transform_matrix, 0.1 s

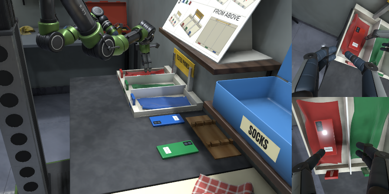R 541 173 104, 10 -1 -99, -11 -99 0, 78, tips 0 -48 146, 12 47 146, -12 47 147. L 444 331 164, 49 -5 -87, 20 -96 17, 21, tips 0 20 145, 12 -18 146, -12 -18 146. Base. Camera 72 -1087 625, 31 82 -47, 94 -34 3
right matrix: 0.989 -0.106 0.101 0.541 -0.105 -0.994 -0.011 0.173 0.101 0.001 -0.995 0.104; gripper: 0.078; thumb: 0.000 -0.048 0.146; index: 0.012 0.047 0.146; middle: -0.012 0.047 0.147
left matrix: 0.847 0.203 0.491 0.444 0.259 -0.965 -0.048 0.331 0.464 0.168 -0.870 0.164; gripper: 0.021; thumb: 0.000 0.020 0.145; index: 0.012 -0.018 0.146; middle: -0.012 -0.018 0.146
base: 0.000 0.000 0.000

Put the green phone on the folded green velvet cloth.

right matrix: 0.985 -0.105 0.134 0.521 -0.104 -0.994 -0.016 0.118 0.135 0.002 -0.991 0.104; middle: -0.012 0.046 0.147
left matrix: 0.847 0.203 0.491 0.444 0.259 -0.965 -0.047 0.331 0.464 0.167 -0.870 0.164; middle: -0.012 -0.019 0.147
